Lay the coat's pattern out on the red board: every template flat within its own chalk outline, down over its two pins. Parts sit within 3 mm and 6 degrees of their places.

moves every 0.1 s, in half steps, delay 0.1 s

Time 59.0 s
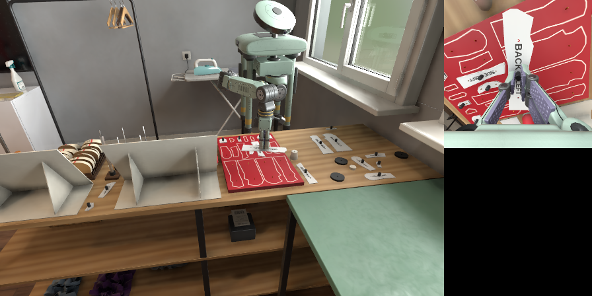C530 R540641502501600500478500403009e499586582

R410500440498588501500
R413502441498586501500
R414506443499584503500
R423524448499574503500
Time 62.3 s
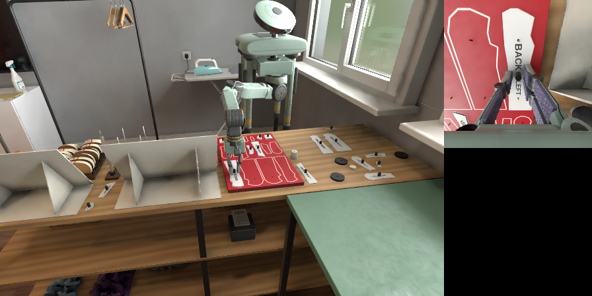C530 R504658478500600500401500487021e505596569

R500478500
R506462501500500500507
R516452501
R534456501
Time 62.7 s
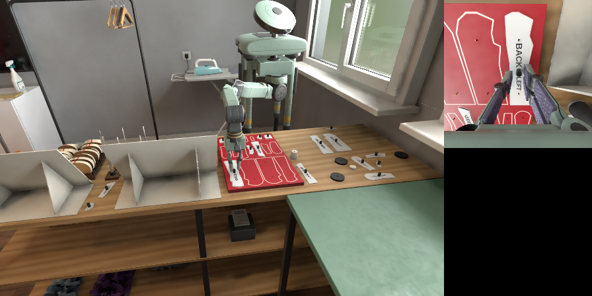C530 R505653478500600500401500487023e505594569

R559474501500498500500
R583490501
R600498501
R610500502
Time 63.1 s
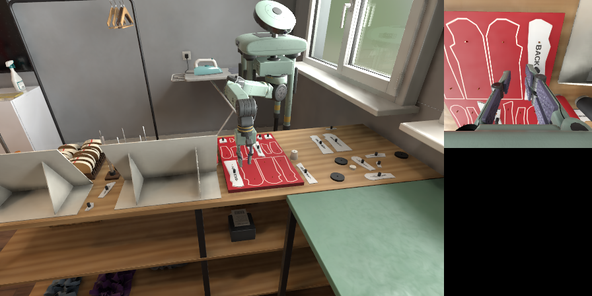C530 R518648479500600500401499487028e507590569

R612500503500498500500
R609500503
R610500502502498499500
R610500502502498499500
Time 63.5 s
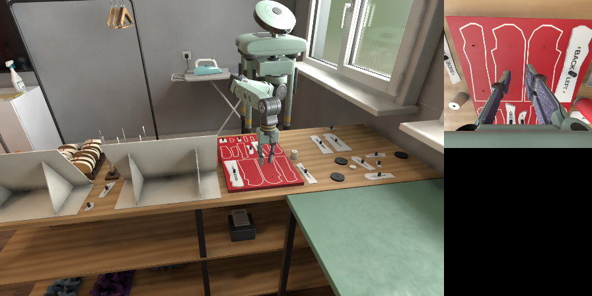C530 R541648480499600499401499486028e511587566

R615500501
R610500502499498498500
R613500502
R604506503500498500500
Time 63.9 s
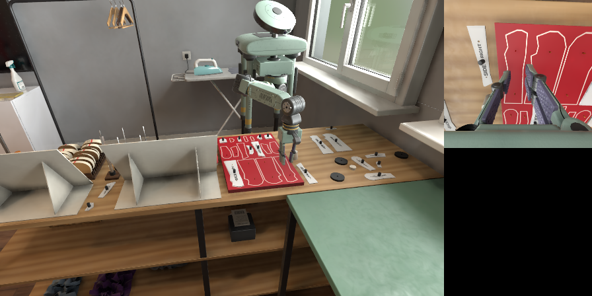C530 R564648480500600500401499484028e519586560

R594516503
R574530502
R554542501
R532542500
